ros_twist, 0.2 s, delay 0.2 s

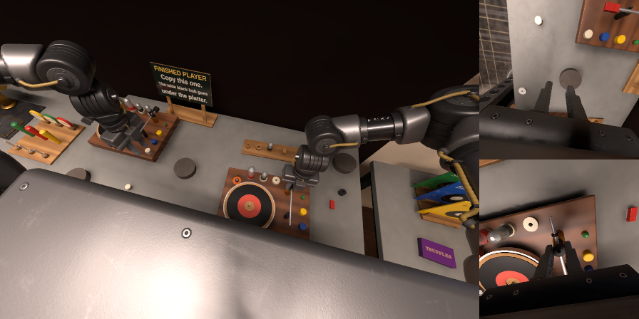R 392 -120 123, -3 0 -100, 6 -100 0, 21. L 346 429 252, 0 0 -100, 99 -11 0, 26. Base. Camera 114 16 753, 47 12 -87, 25 -97 0

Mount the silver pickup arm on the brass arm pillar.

right_twist: {linear: {x: 0.000, y: 0.001, z: -0.024}, angular: {x: 0.00, y: 0.00, z: 0.00}}
right_gripper: {position: 0.001}
left_twist: {linear: {x: 0.000, y: 0.000, z: 0.000}, angular: {x: 0.00, y: 0.00, z: 0.00}}
left_gripper: {position: 0.026}
cmd_vel: {linear: {x: 0.000, y: 0.000}, angular: {z: 0.00}}
